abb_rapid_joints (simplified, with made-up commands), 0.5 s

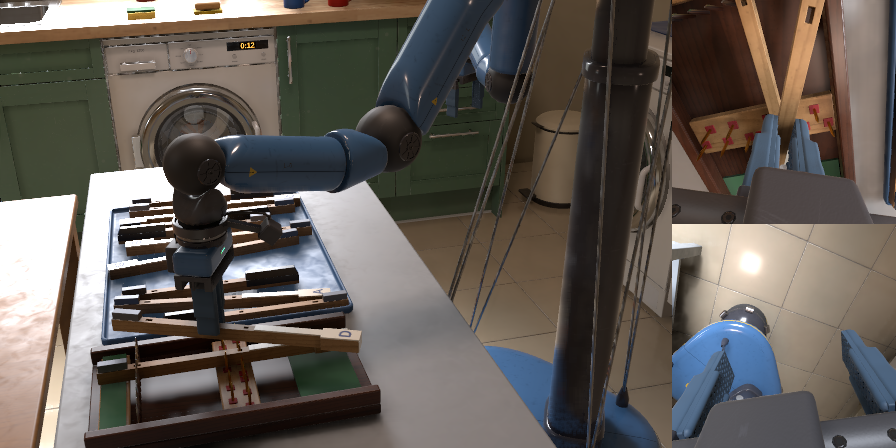R joints 65 -2 112 0 -110 -37, 221 -519 55, 0 0 -100, -48 -88 0, 94. L joints 56 31 73 0 -104 -49, 380 660 96, 0 0 -100, 12 -99 0, 12. Torso joints 665. Base. Camera -57 1472 658, 27 -86 -42, -96 -29 -2
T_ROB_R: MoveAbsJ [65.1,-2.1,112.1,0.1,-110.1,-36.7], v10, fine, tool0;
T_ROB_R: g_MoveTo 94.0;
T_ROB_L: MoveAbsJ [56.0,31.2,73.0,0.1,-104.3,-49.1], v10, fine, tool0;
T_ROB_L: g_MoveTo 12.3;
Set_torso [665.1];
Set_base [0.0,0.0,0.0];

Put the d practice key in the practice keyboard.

T_ROB_L: MoveAbsJ [61.5,39.4,58.1,0.0,-97.4,-31.6], v150, fine, tool0;
T_ROB_L: g_MoveTo 0.0;
